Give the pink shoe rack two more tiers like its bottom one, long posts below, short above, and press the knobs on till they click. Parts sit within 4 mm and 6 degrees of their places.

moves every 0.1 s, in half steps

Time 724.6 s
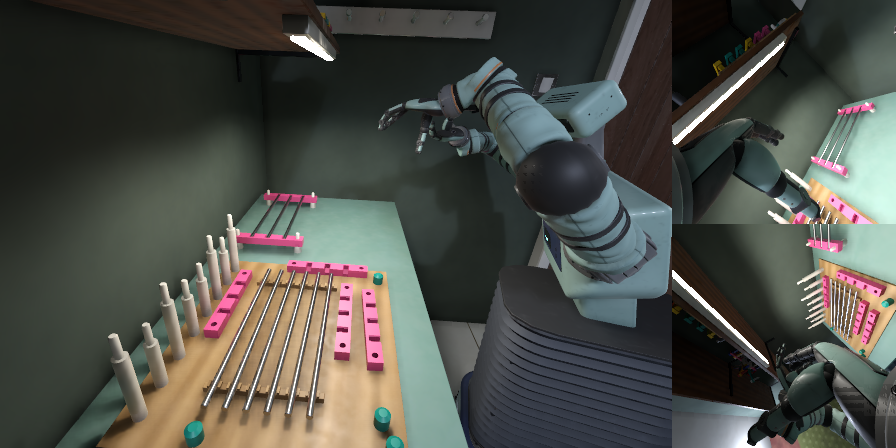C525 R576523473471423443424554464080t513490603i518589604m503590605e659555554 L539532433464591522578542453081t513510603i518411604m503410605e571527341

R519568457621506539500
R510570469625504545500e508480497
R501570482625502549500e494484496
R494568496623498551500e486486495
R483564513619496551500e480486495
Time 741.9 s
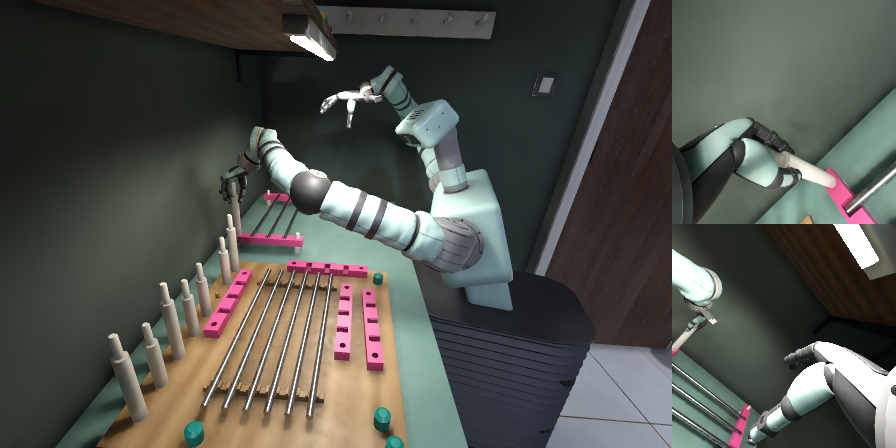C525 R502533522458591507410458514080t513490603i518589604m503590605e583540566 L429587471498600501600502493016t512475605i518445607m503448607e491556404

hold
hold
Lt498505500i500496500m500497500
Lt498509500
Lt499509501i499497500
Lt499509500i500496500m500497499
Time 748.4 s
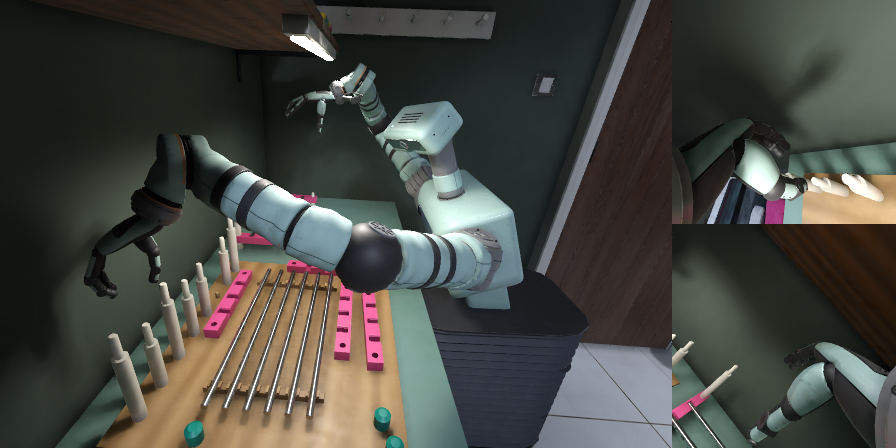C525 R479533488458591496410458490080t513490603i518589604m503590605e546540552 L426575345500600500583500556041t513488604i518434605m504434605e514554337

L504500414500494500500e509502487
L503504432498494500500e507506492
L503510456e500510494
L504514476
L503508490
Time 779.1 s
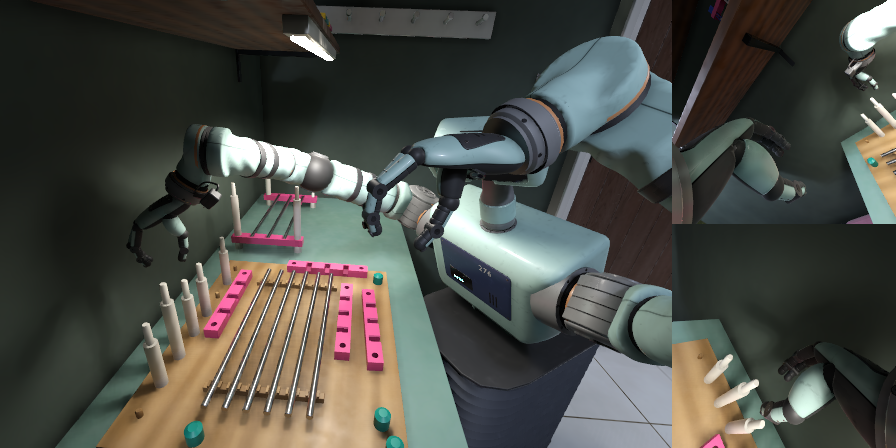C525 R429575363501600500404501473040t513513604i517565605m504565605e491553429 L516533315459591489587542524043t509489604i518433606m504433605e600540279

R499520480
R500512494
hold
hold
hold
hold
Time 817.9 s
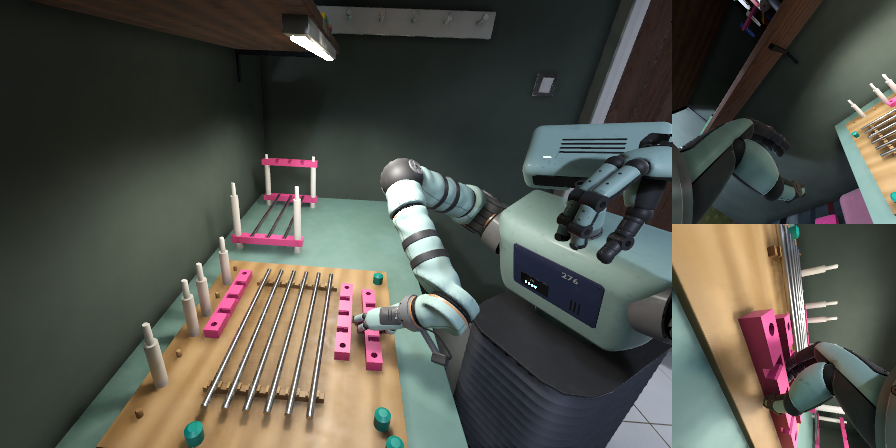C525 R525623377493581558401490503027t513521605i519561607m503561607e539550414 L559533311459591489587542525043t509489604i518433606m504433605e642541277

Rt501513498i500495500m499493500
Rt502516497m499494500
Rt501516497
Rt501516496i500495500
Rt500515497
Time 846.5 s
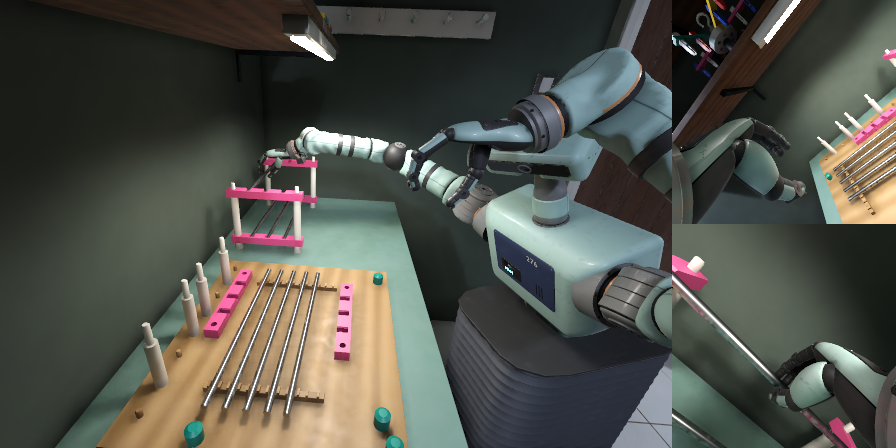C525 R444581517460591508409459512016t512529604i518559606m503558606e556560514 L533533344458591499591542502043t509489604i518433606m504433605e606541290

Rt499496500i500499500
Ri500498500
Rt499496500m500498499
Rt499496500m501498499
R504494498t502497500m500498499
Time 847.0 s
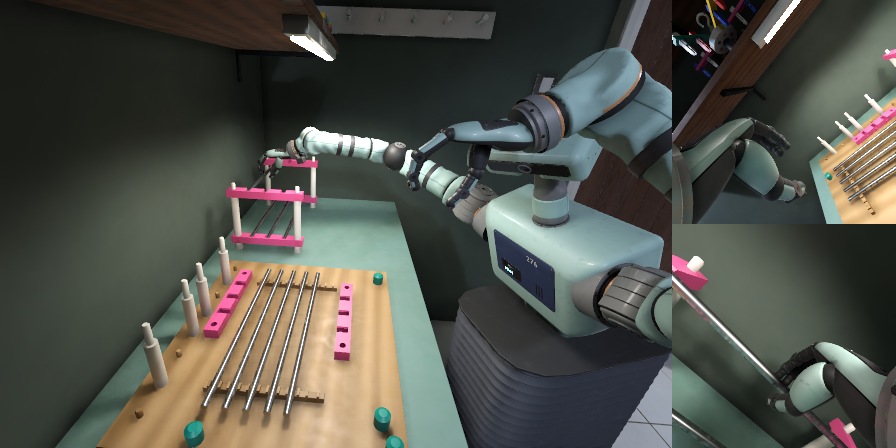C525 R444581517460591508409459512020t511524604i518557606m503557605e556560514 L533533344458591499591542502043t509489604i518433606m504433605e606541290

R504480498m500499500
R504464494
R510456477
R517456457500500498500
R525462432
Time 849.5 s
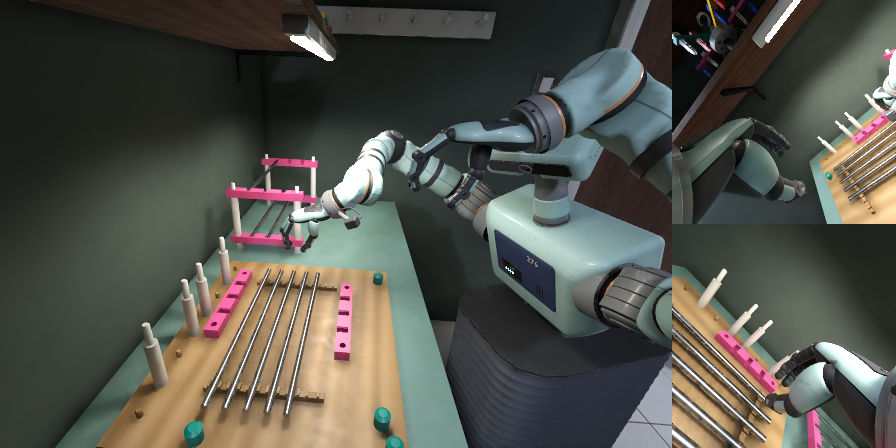C525 R482590403476597503403476508021t513523604i518557606m503556605e541544472 L533533344458591499591542503043t509489604i518433606m504433605e606541290

R530544414498498496500
R530548416
R528550420498500498500
R525544432498498498500
R520540449498498498500
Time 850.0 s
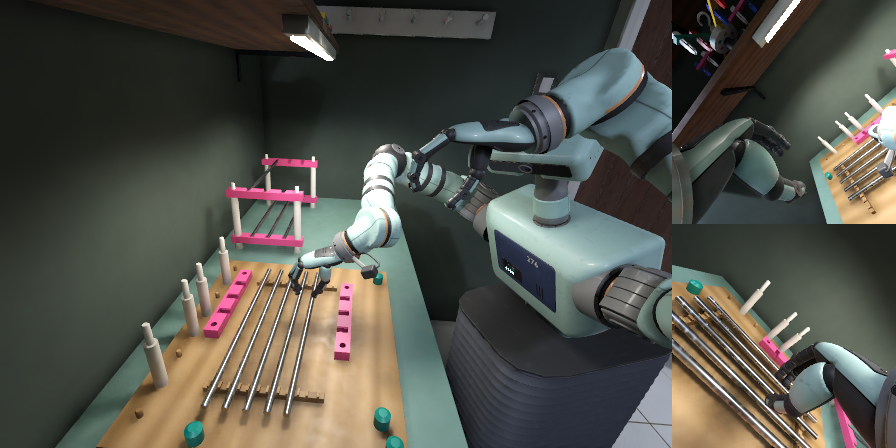C525 R490604381479598502403479507021t513523604i518557606m503556605e539550452 L533533344458591499591542503043t509489604i518433606m504433605e606541290

R512532469
R507524484
R504512494
hold
hold
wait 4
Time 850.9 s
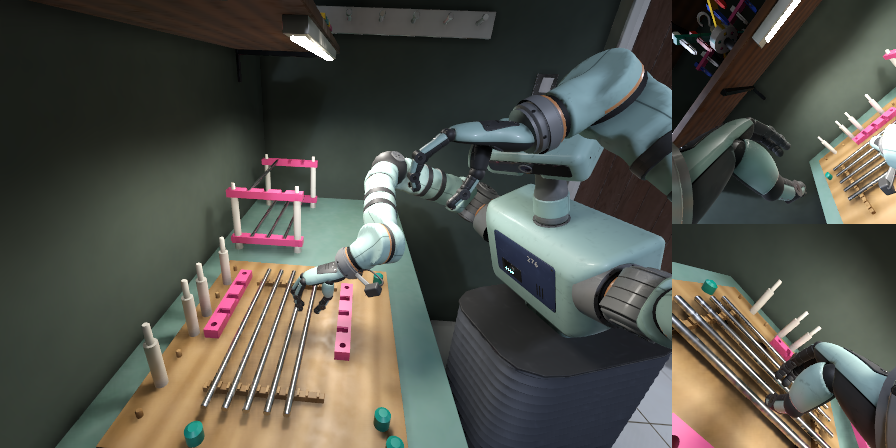C525 R491609377479598502403479507021t513523604i518557606m503556605e538553447 L533533344458591499591542503043t509489604i518433606m504433605e606541290

R502498506
R499498508
hold
R502496502
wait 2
R502506502
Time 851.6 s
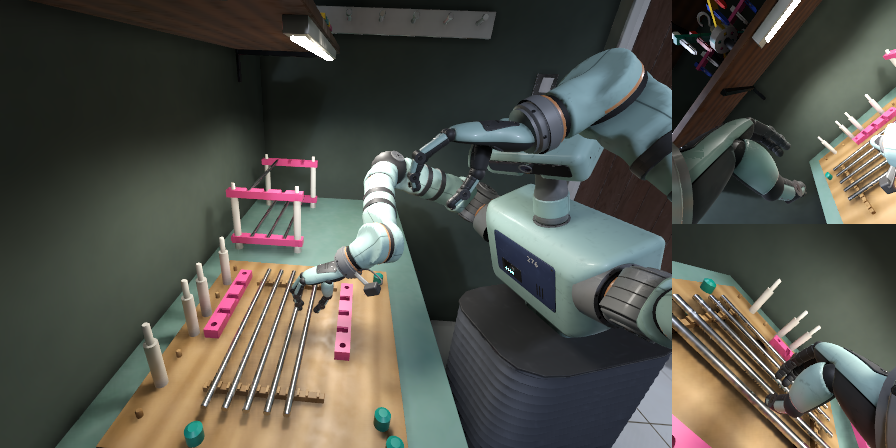C525 R491609378479598502403479507021t513523604i518557606m503556605e538553447 L533533344458591499591542503043t509489604i518433606m504433605e606541290

R500522504
R498536504e495520492
R498544504
R500538502
R502528502
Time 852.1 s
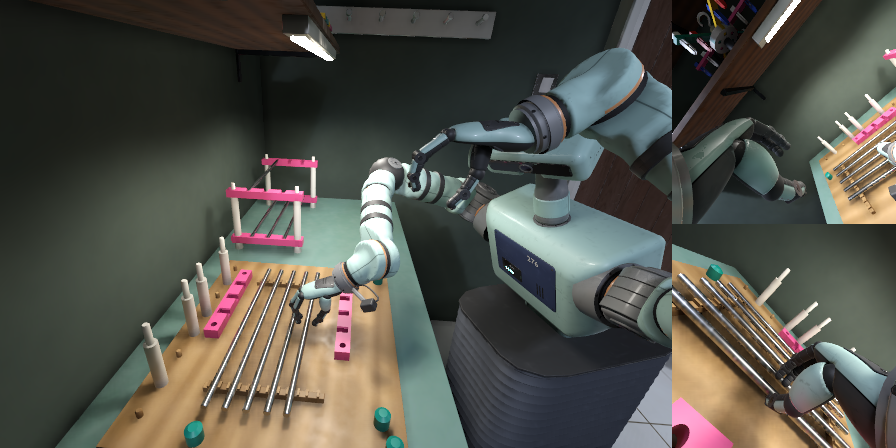C525 R490619378479598502403479507021t513523604i518557606m503556605e537558446 L533533344458591499591542503043t509489604i518433606m504433605e606541289

R502516502
R502504502
hold
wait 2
Rt500503500i500498500m500498500
hold
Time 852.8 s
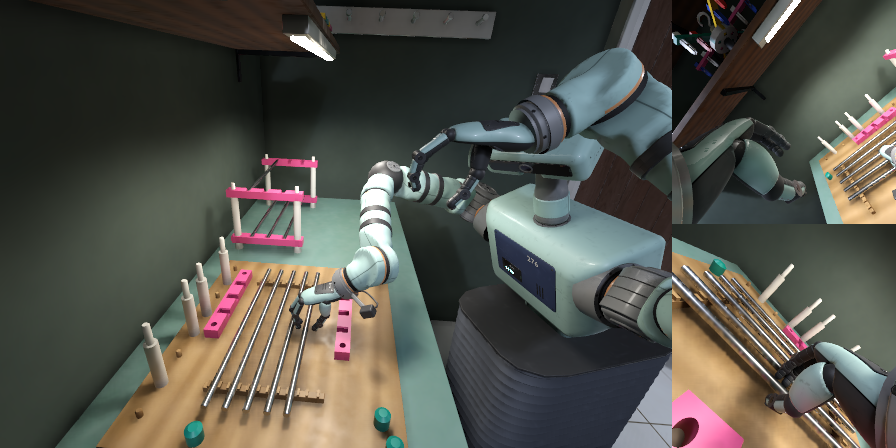C525 R490622378479598502403479507020t513523604i518556606m503556605e537559446 L533533344458591499591542503043t509489604i518433606m504433605e606541290

Ri500498500m500498500
Rt500503500i500497500m500497500
Rt500504500i500497500
Ri500497500
Rt500504500m500499500
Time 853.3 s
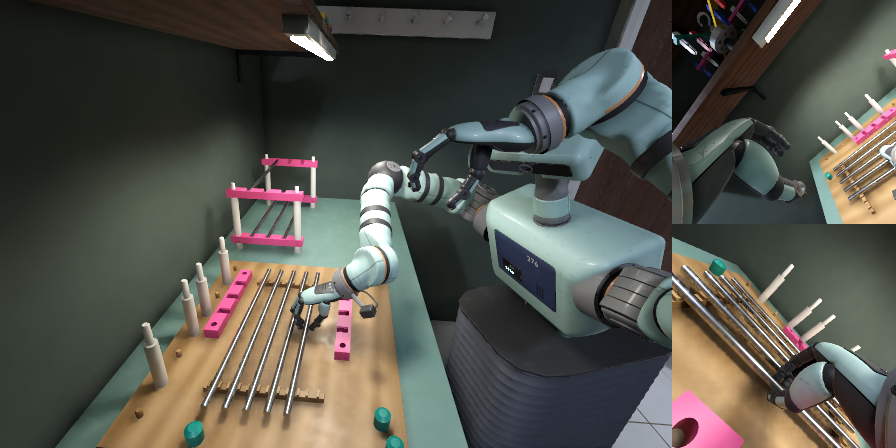C525 R490622378479598502403479507011t513528605i518552606m503552605e537559446 L533533344458591499591542503043t509489604i518433606m504433605e606541290

Rt500504500m500499500
Rt500505500
Rt500506499
Rt500507498m500498499
Rt499507498i501500500m500497499
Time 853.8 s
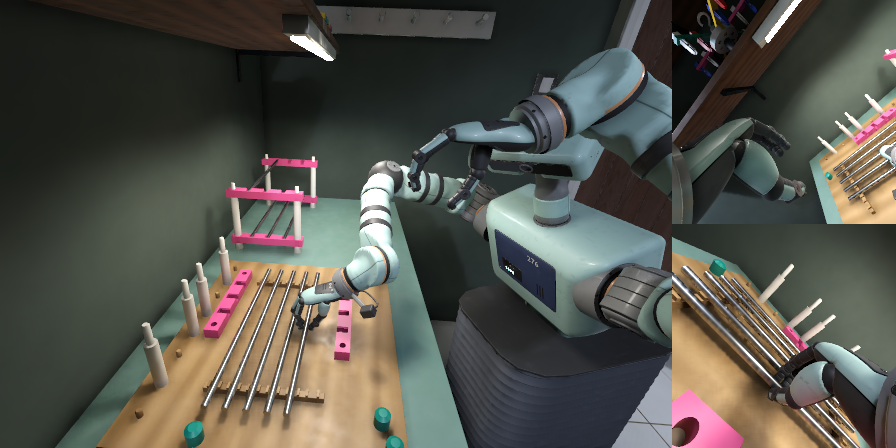C525 R490622378479598502402479507009t513531605i518552606m503552605e537559446 L533533344458591499591542503043t509489604i518433606m504433605e606541290

R502496502t499507498i501501500m500496499
R502486502t499507498
R502476502m500496498
R502464502t500507498i499499499
R502458502
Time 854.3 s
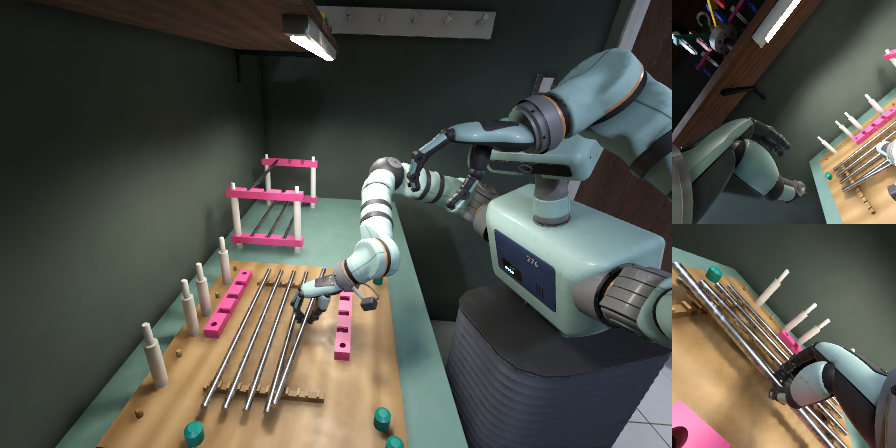C525 R490616378479598501402479507008t513532605i518554606m503552605e537557446 L533533344458591499591542503043t509489604i518433606m504433605e606541290

R502472502
R502488502
hold
hold
hold
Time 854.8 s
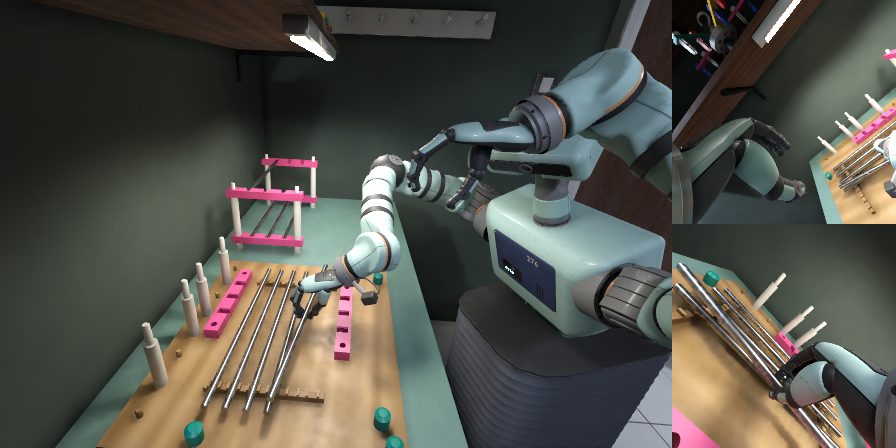C525 R490614378479598502403479507008t513532605i518554606m503552605e538556447 L533533344458591499591542503043t509489604i518433606m504433605e606541289

hold
R498490524
R492480548
R495466566
R500454576
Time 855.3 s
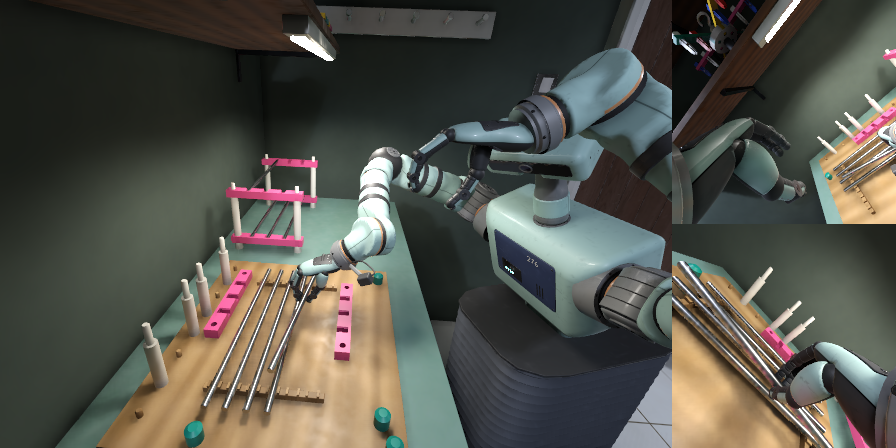C525 R488609389479598501403479507008t513532605i518554606m503552605e537553456 L533533344458591500591542502043t509489604i518433606m504433605e606541290

R506440581502498498500
R512430581
R512428583502498500500e526466578
R510430587
R505432589500498500500
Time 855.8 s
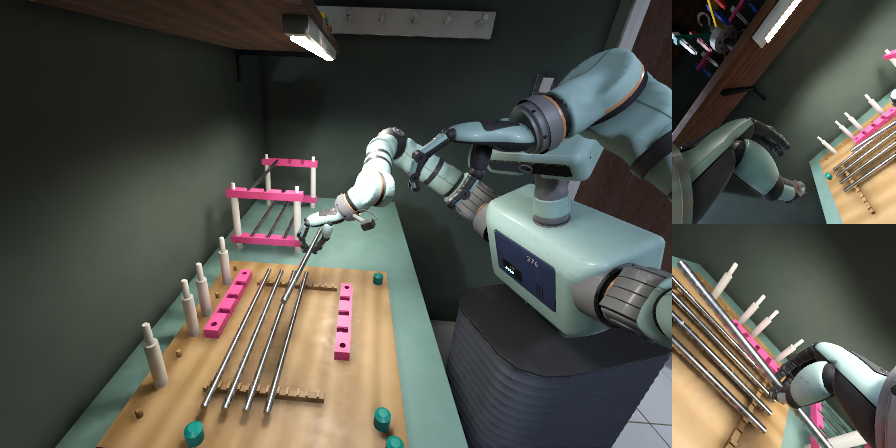C525 R490591411479598501402479505008t513532605i518554606m503552605e543544479 L533533344458591500591542502043t509489604i518433606m504433605e606541289

R503434590500496498500
R499438594
R497442594502498500500
R493448594502498500500
R489450597502498500500
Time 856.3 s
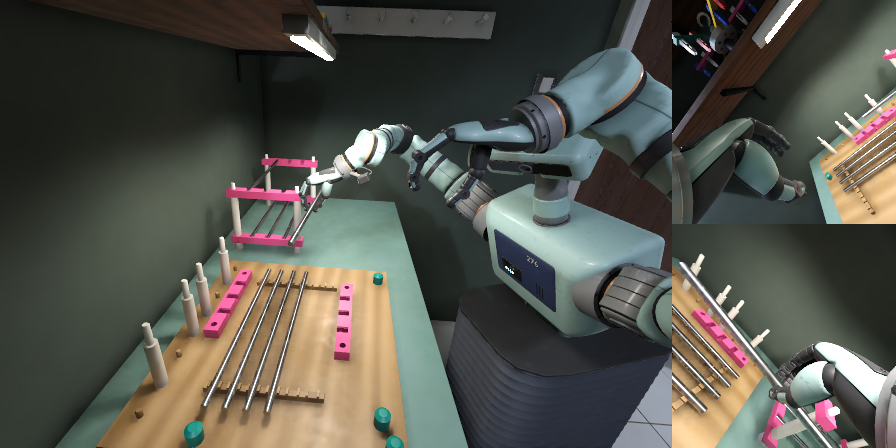C525 R489576437479598501402479502008t513532605i518554606m503552605e554544502 L533533344458591499591542502043t509489604i518433606m504433605e606541289

R485456599502498500500
R481462599502496500500
R475468598
R473474600500498500500
R469478600500498500500e522514526
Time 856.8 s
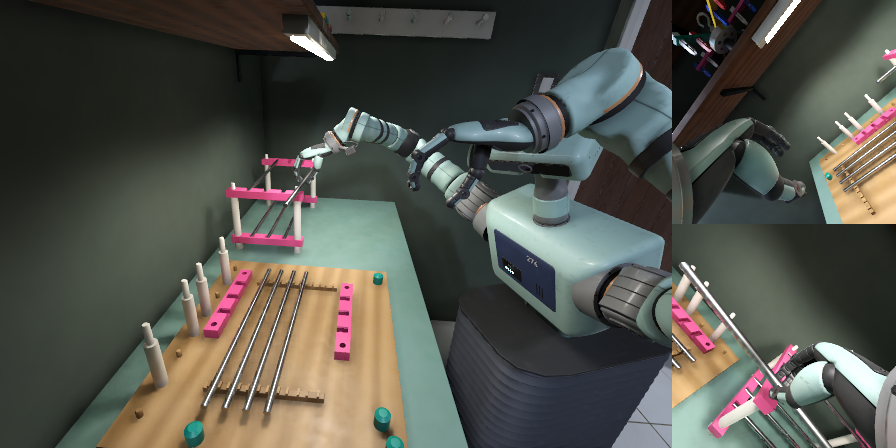C525 R481568465480598501402480499008t513532605i518554606m503552605e564549516 L533533344458591499591542502043t509489604i518433606m504433605e606541290

R465482600502498500500e517508517
R463486598502498502500
R461492595502498500500
R457496595502498500500
R455500595502498502500
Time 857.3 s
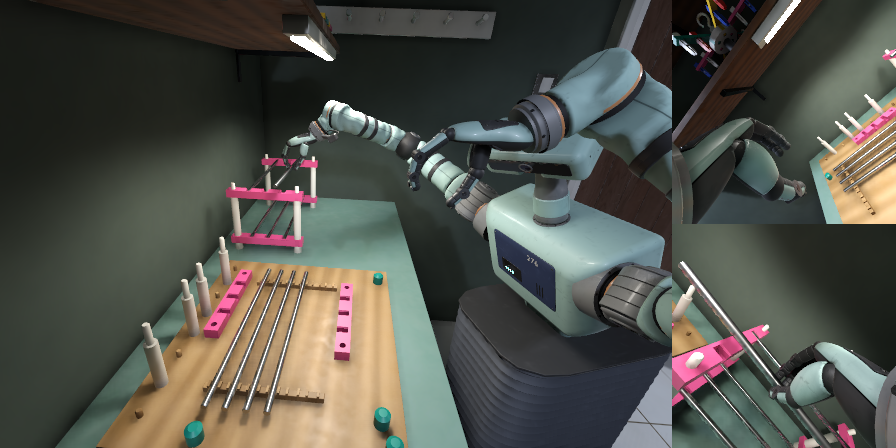C525 R470566490480598501402480497008t513532605i518554606m503552605e566552519 L533533344458591499591542502043t509489604i518433606m504433605e606541289

R455504595502498502500
R455506591502498502500
R462508577
R470510560
R477512538502498500500
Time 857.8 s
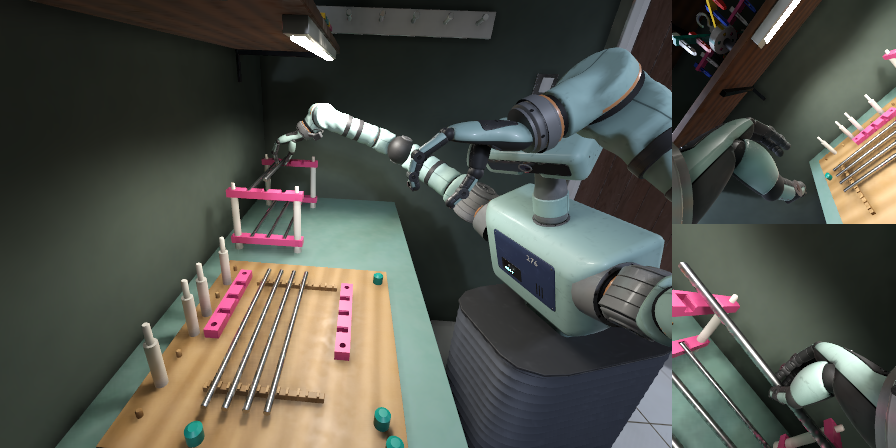C525 R458570515480598501402480495008t513532605i518554606m503552605e560555515 L533533344458591499591542502043t509489604i518433606m504433605e606541289

R486512523
R495504510
R500498500
hold
hold
hold
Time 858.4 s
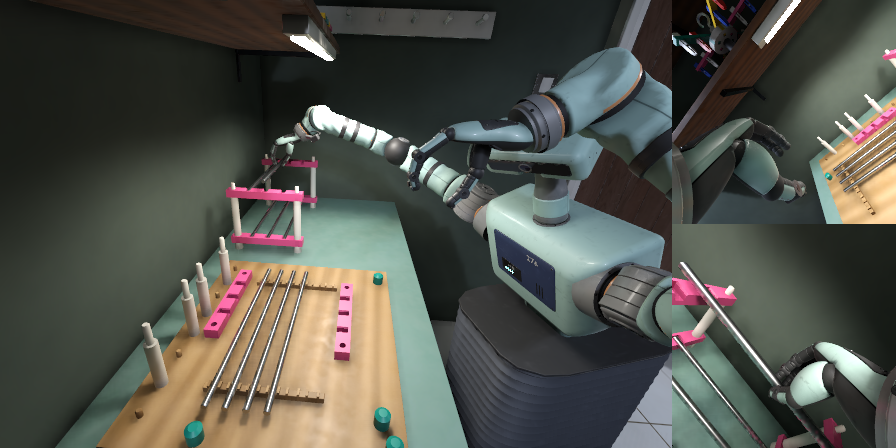C525 R456571517480598501402480494008t513532605i518554606m503552605e557556513 L533533344458591499591542502043t509489604i518433606m504433605e606541290

hold
hold
R506494494
hold
hold
R502496496
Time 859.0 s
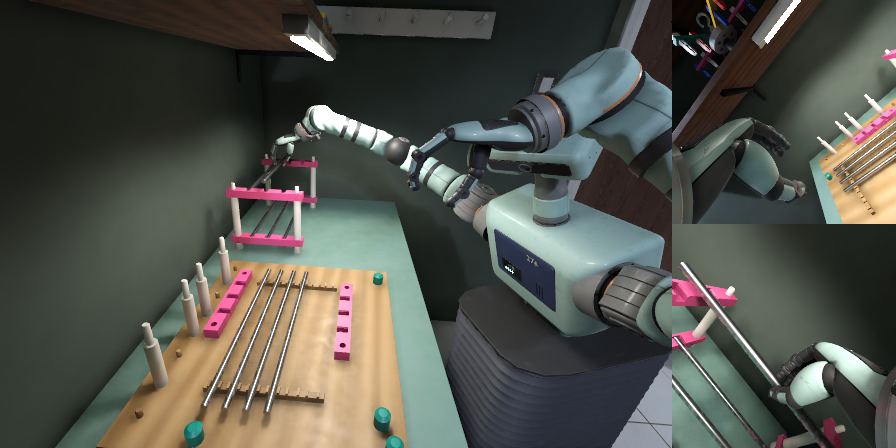C525 R456571516480598501402480494008t513532605i518554606m503552605e557556513 L533533344458591499591542502043t509489604i518433606m504433605e606541290

hold
hold
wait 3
R504502498
R504508498498498500500e500502498
R506514498e500504502
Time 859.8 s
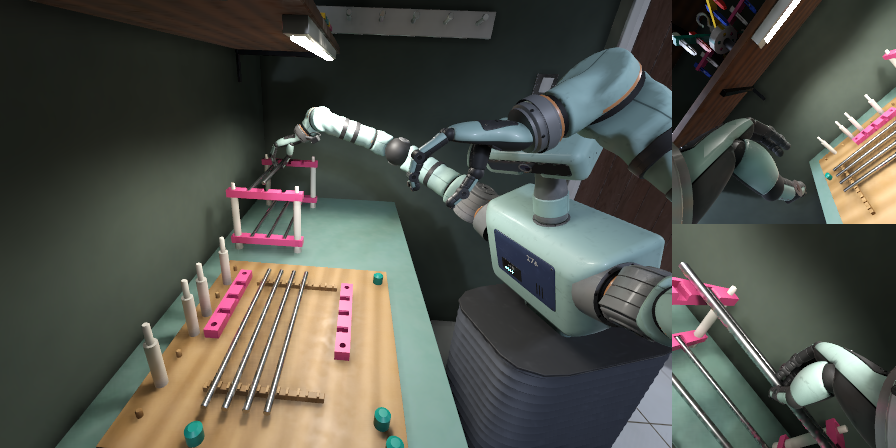C525 R456573516480598501402480494008t513532605i518554606m503552605e558556514 L533533344458591499591542502043t509489604i518433606m504433605e606540289

R506516498498496502500e502504504
R506512498e500508504
R504506500e496508500
R504506498e494502498
R504510498
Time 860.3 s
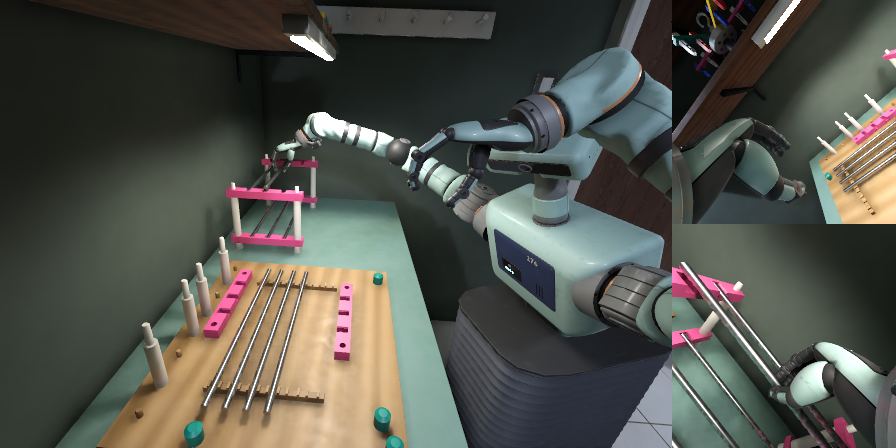C525 R457577516479598499402479492008t513532605i518554606m503552605e559557516 L533533344458591499591542502043t509489604i518433606m504433605e606541290

R502508498
R502506498
R504500498
hold
hold
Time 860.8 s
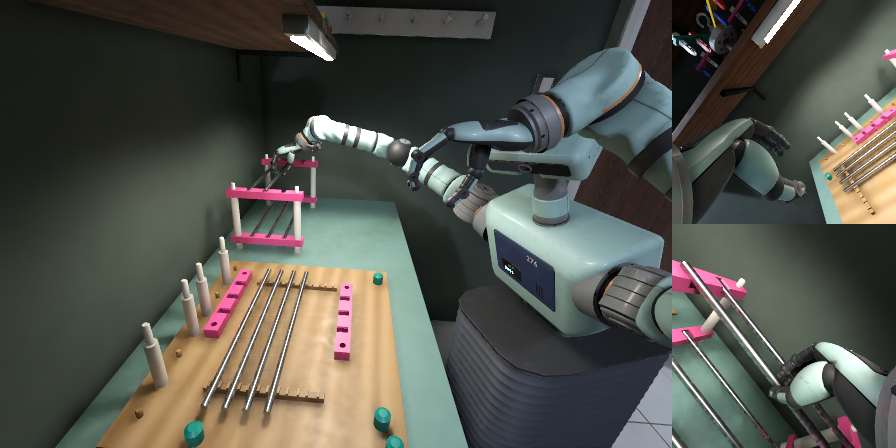C525 R457579516479598499403479492008t513532605i518554606m503552605e560558516 L533533344458591499591542502043t509489604i518433606m504433605e606541290

hold
hold
R502502498
R504506498
R504502498
hold
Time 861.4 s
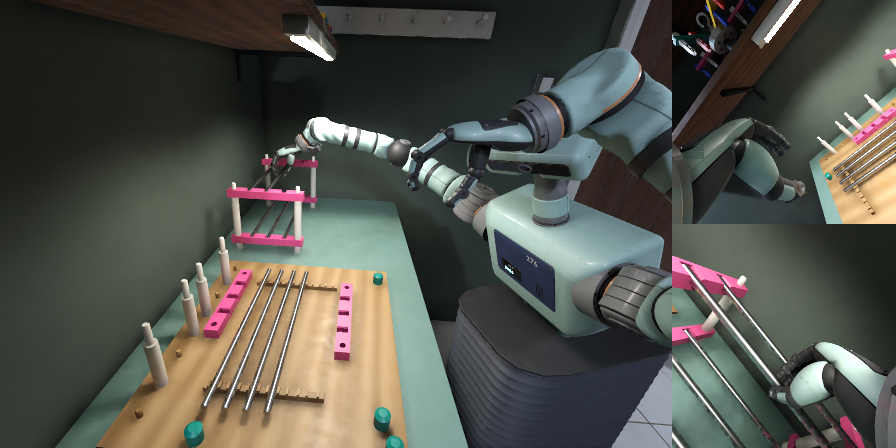C525 R456580516479598499403479492008t513532605i518554606m503552605e560558517 L533533344458591499591542502043t509489604i518433606m504433605e606541290

hold
R504496498t499498500i500501500m500502500
Rt500499499i500502500
Rt501498500i500502500m500502500
Rm500502500
Rt500496500m500502500
Rt499496500i500499500m500502500
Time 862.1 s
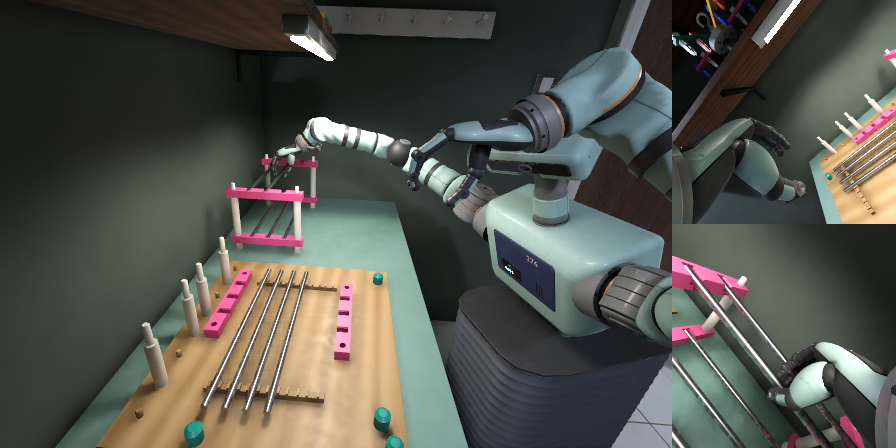C525 R457580516479598499403479492013t513530604i518557606m503555605e560558517 L533533344458591499591542502043t509489604i518433606m504433605e606541290

Rt498496500
Rt498495500
Rt498495500i500499500
Rt499495500i500498500
Rt499495500
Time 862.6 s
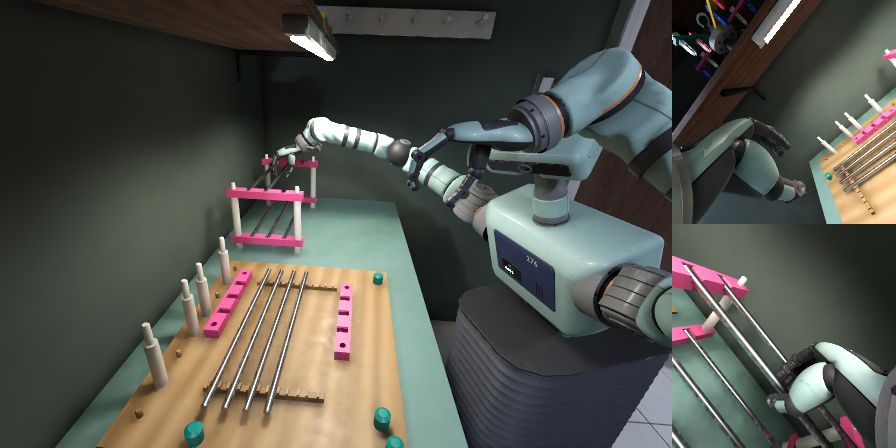C525 R457580516479598499403479492021t511523604i518556606m503556605e560558517 L533533344458591499591542502043t509489604i518433606m504433605e606541290

Ri500497499
R502494498t502501500i500501499
R502480498
R504464494
R508454475
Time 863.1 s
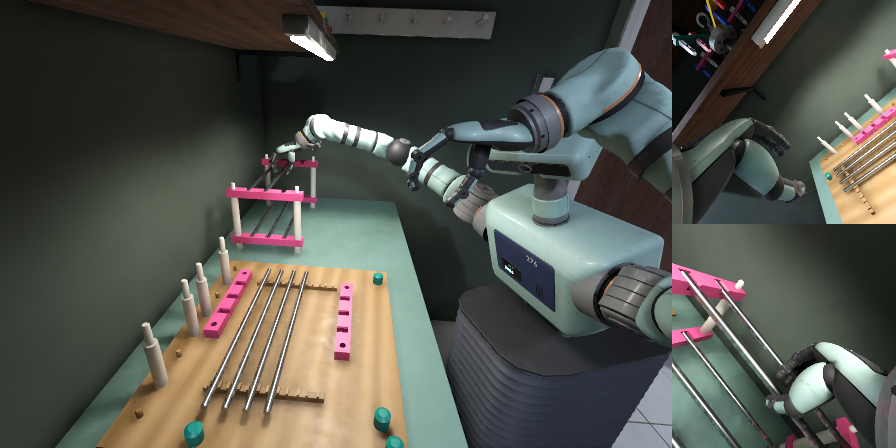C525 R456577516479598499403479492022t512522604i518556605m503556605e559557516 L533533344458591499591542502043t509489604i518433606m504433605e606541290

R512452451
R518462423500502500500
R521474403
R522484393498502500500
R520490391498502500500
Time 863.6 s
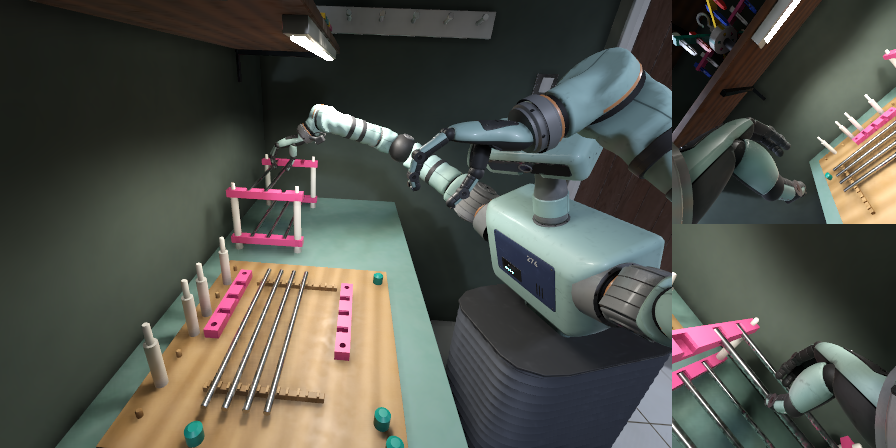C525 R461569494479598499402479494021t513522604i518557605m503556605e561553515 L533533344458591499591542502043t509489604i518433606m504433605e606541290

R520496391500502500500e488482479
R522500393500504500500e484480475
R522502393498504500500e478484470
R522506391498504500500e475484464
R522512393
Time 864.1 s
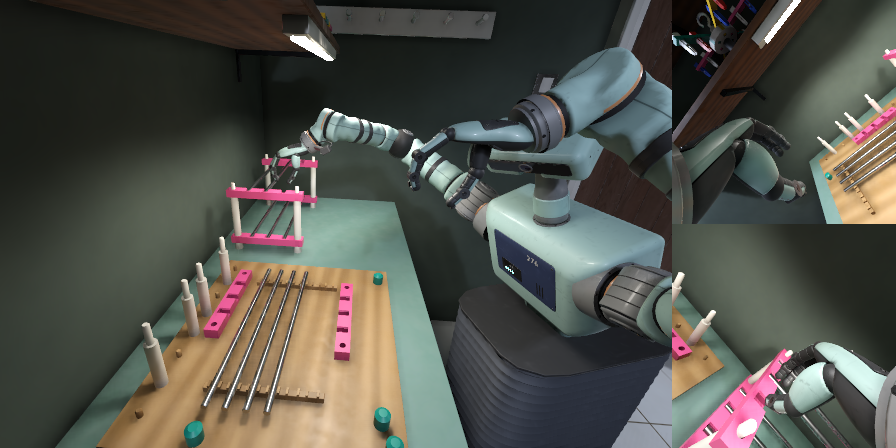C525 R466570464479598500402479498021t513522604i518557605m503556605e557548509 L533533344458591499591542502043t509489604i518433606m504433605e606541290

R520514395500502500500
R520518397498504500500
R522522395498504500500
R522526397500504500500e467486435
R521530399500504500500e469488432
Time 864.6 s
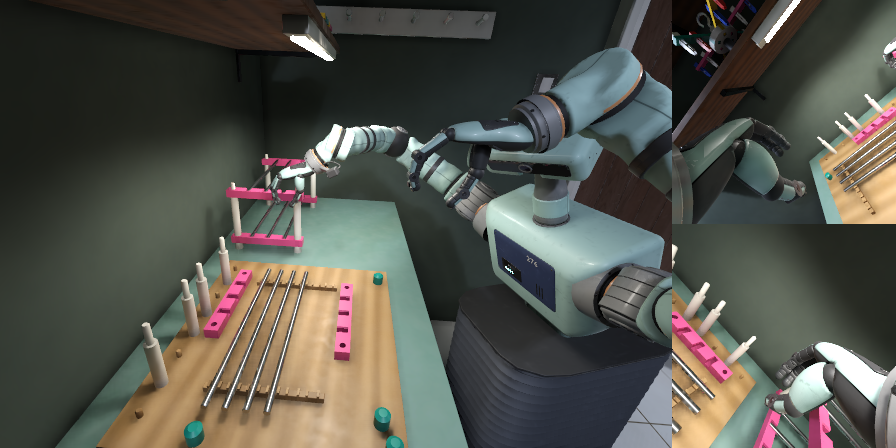C525 R472577435479598501402479501021t513522604i518557605m503556605e549544495 L533533344458591499591542502043t509489604i518433606m504433605e606541290

R521534401498504500500e469494430
R519538401498504500500e469500426
R519540403e472500418
R519542405500502500500e474508416
R519544407500504500500
